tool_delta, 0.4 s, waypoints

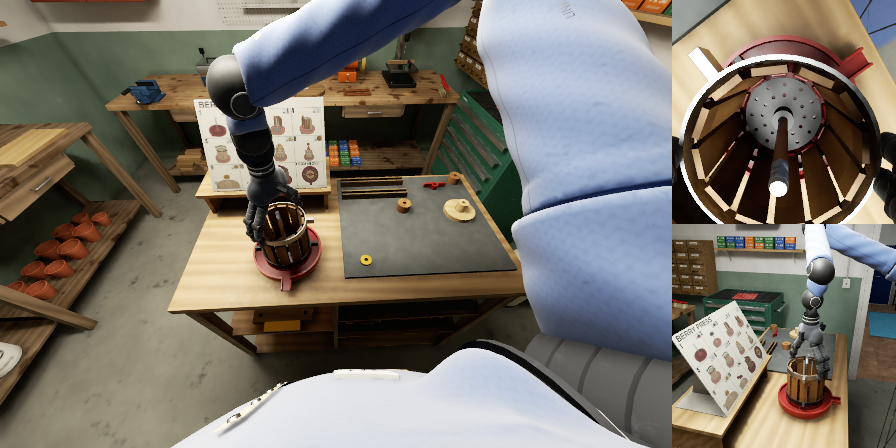R -168 493 427, 0 100 2, -57 2 -82, 148, tips 0 -90 177, 15 81 179, -15 80 179. Base. Head -10 50. Camera 1543, 0 77 64, 100 0 0

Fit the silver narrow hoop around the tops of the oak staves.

R500501510498500499485t500515505i500486503m500487503 B500500500 E503500
